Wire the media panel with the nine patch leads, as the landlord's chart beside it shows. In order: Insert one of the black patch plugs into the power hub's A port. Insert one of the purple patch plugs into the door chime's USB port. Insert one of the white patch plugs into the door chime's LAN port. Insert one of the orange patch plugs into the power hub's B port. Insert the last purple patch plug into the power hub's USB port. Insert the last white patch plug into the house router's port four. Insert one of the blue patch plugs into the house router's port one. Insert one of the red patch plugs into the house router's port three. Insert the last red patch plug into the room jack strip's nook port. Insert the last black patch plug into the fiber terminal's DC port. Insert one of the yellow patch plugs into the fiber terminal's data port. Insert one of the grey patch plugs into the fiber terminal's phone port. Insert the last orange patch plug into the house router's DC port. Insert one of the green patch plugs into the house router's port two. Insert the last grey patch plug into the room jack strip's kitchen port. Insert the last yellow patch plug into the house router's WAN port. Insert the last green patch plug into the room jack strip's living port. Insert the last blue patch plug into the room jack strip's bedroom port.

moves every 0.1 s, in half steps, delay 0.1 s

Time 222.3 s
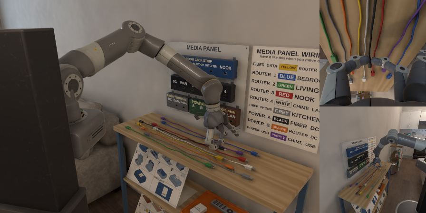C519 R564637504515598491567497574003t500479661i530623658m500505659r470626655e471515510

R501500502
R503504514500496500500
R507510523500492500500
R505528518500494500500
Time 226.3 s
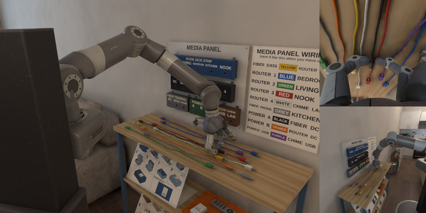C519 R564645507516598492561497579014t500480658i530624657m500516659r470624658e472520511

Rt500504500m500499502
Rt500505500m500497502
Rt500505500m500497501
Rt500504500m500496501
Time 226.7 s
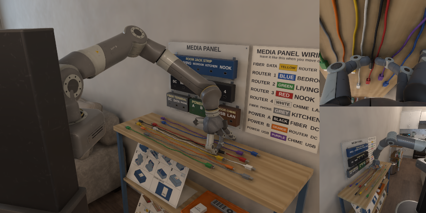C519 R564645507516598492561497579009t500483658i530624657m500515659r470624658e472520511

Rt500504500m500496501
Rt500501499m500498500
Rt500505496i500496504m500491495r500498502
Rt500511493i500493506m500482489r500495504
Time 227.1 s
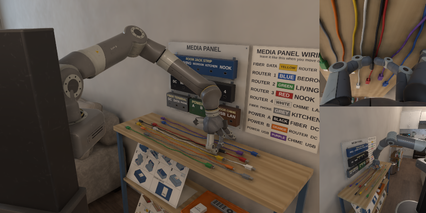C519 R564645507516598492561497579004t500486658i530624657m500512659r470624658e472520511

R499500498t500513492i500493506m500480488r500492507
R499490498t500510494i500492506m500484491r500492506
R500482500t500511494i500492506m500483490r500492506
R500476500t500511494i500492506m500482489r500493505
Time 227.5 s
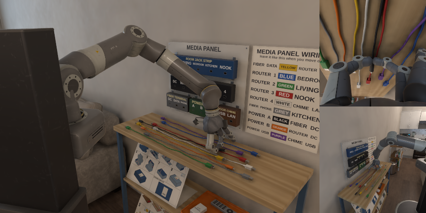C519 R564644507516598492561497579000t500488656i530616664m500510658r470615665e472519511

R500474500t500512493i500492505m500481488r500493505
R500476500t500512493i500492505m500480488r500494504
R501478502t500513492i500493504m500479487
R500486500i500493504m500478486
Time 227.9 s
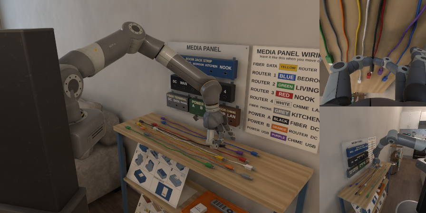C519 R564638507516598492561497579000t500488657i530606671m500510659r470607671e471516510

Rt500514491i500494503m500477485r500498501
Rt500515491i500494503r500497501
R500500500
Ri500509495m500477484r500509494
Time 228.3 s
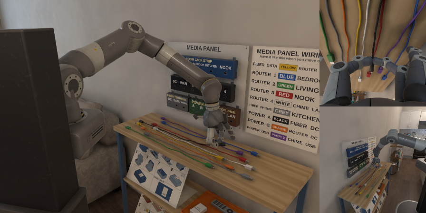C519 R564637507516598491561497579000t500488657i530599674m500509660r470603672e470515510

Ri500515491r500514491
Ri500514491r500514490
Ri500514490r500513489
Ri500513490r500511491
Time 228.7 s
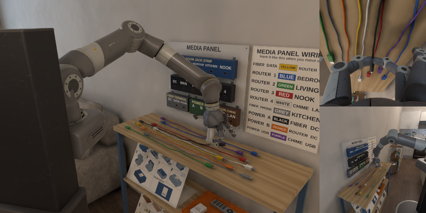C519 R564637507516598491561497579000t500489658i530613666m500510660r470617663e470515510

Ri500510492r500507494
Ri500507494
hold
hold
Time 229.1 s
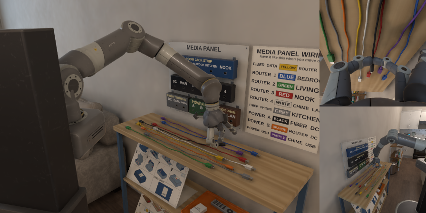C519 R564637507516598491561497579000t500489658i530625656m500510660r470626656e470515510

hold
R488460492
R474422482e468430489
R449418475502496499500
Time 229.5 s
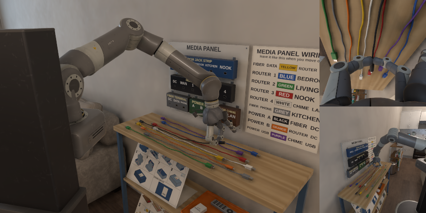C519 R562632506516598491561497579000t500489658i530626655m500510660r470625656e469512510

R434438474500488500500r500503497
R439464498499478503500r500501499
R454480524499470503500
R466492541501466502500
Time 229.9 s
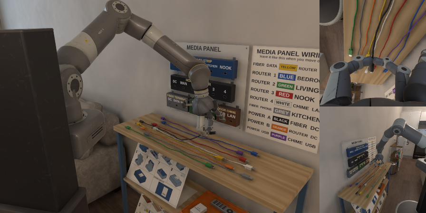C519 R550620503517598494551496586000t500489658i530626655m500510660r470626655e458496507

R473498547501464502500
R476498550501464502500
R478498549501464502500
R478498547501464502500
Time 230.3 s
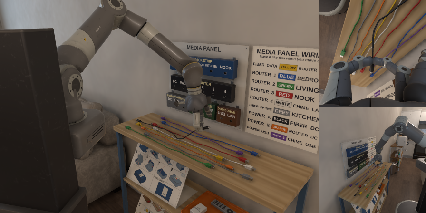C519 R544619514517599500526496597000t500489658i530626655m500510660r470626655e454492507

R476498548501464502500
R476498550501466502500
R478498549501466502500
R478498547501464502500
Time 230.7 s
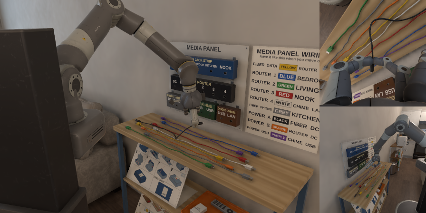C519 R538619525515599504499496600000t500489658i530626655m500510660r470626655e452490506

R478498547503464501500e502490493
R478498549503466501500e502492495
R479498547501466502500e501496497
R478500547501464502500
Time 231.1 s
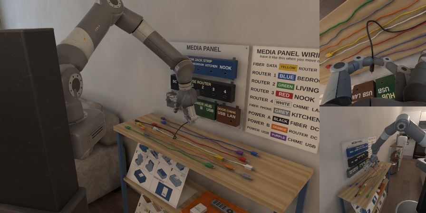C519 R533618535512599509471495596000t500489658i530626655m500510660r470626655e451489506

R478498547501464502500
R478498547501464502500
R478498549501464502500
R482500552501466502500
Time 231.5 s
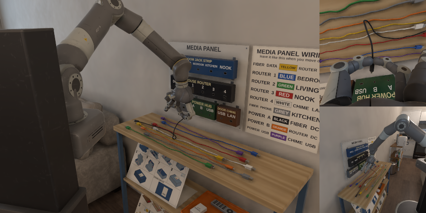C519 R528618546508599511446495584000t500489658i530626655m500510660r470626655e451489506

R490504557501468502500
R512510558500476500500
R530516550500488500500
R527512532
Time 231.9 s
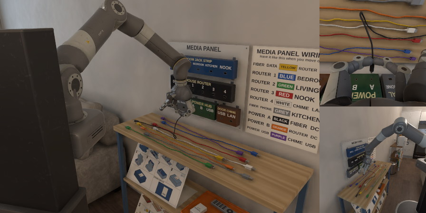C519 R528619559505599512429495571000t500489658i530626655m500510660r470626655e453494509

R514504514
R504498505502500499500
hold
hold
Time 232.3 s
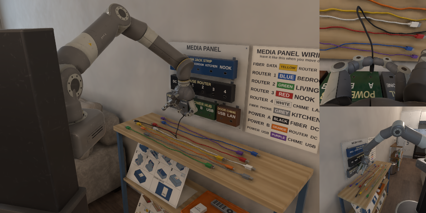C519 R531620562505599512429494570000t500489658i530626655m500510660r470626655e456499510

hold
hold
hold
R508494505500498500500
